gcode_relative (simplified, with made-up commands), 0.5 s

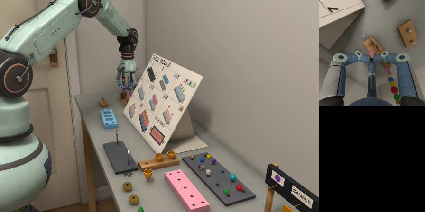R 444 428 81, 0 0 -100, -36 93 0, 9, tips 0 -13 132, 11 6 132, -10 6 132. Base. Camera 82 -896 514, 34 87 -35, 93 -36 1

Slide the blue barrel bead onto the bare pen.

G91 G1 X0.0 Y0.0 Z16.9 A0.0 B0.0 C0.0 S22.2
M100 (thumb) 0.0 -4.0 1.0
M100 (index) 3.9 2.4 0.9
M100 (middle) -3.9 2.4 0.8
